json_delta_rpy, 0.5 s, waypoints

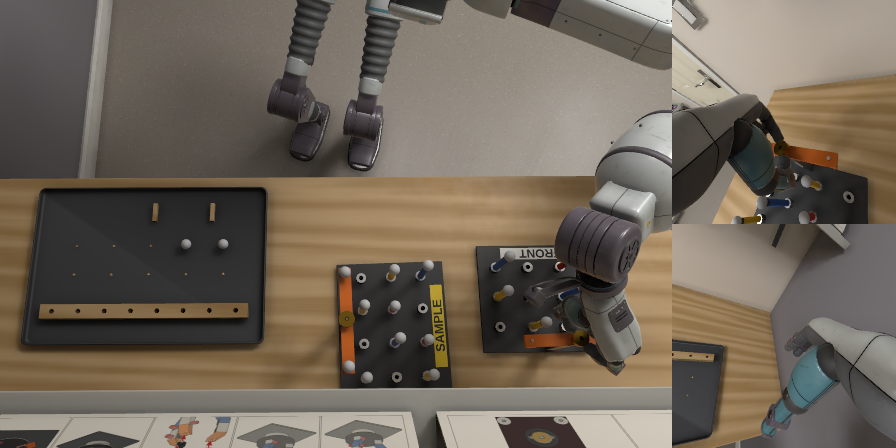R 734 -474 317, 0 0 -100, 98 -20 0, 119, tips 21 -14 152, 30 130 154, 6 130 155. L 653 588 150, -1 -3 -100, -55 -83 3, 12, tips 24 -35 134, 26 -81 136, 9 -55 93. Camera 854 236 1154, -26 -7 -96, -29 96 0

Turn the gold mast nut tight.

{"right": {"position": {"x": 0.6, "y": 0.1, "z": -0.4}, "thumb": {"thumb_x": 0.0, "thumb_y": 0.1, "thumb_z": 0.0}, "index": {"index_x": 0.0, "index_y": -0.1, "index_z": 0.0}, "middle": {"middle_x": 0.0, "middle_y": -0.1, "middle_z": 0.0}}, "left": {"position": {"x": 2.1, "y": 1.5, "z": 1.8}, "rotation": {"roll": 1.2, "pitch": 0.0, "yaw": -19.9}, "grip": 0.00, "thumb": {"thumb_x": 1.0, "thumb_y": -4.6, "thumb_z": -2.2}, "index": {"index_x": 1.1, "index_y": 7.2, "index_z": -2.4}, "middle": {"middle_x": 0.0, "middle_y": 1.0, "middle_z": -4.0}}}
